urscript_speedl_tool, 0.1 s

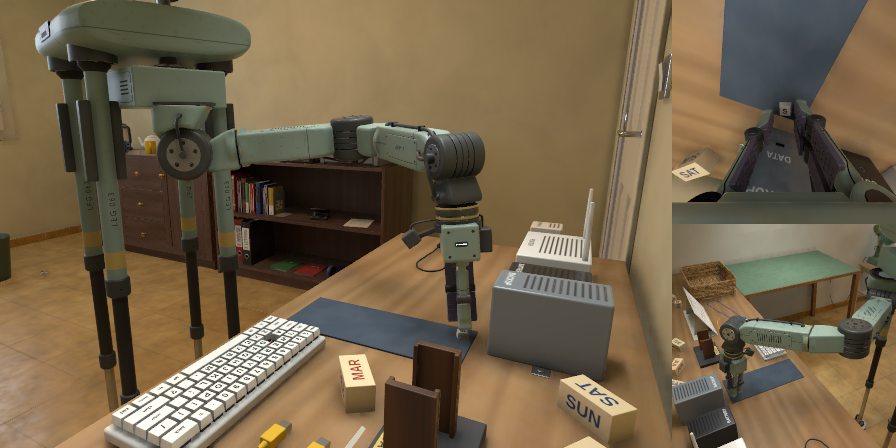R 199 298 649, 10 99 -8, 17 6 98, 26. Base. Camera 1061, 0 23 97, 100 0 0

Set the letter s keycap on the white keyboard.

speedl(in_tool([0.011, 0.001, 0.026, 0.00, 0.00, 0.00]), a=5)
rq_move(199)
set_base([0.000, 0.000, 0.00])
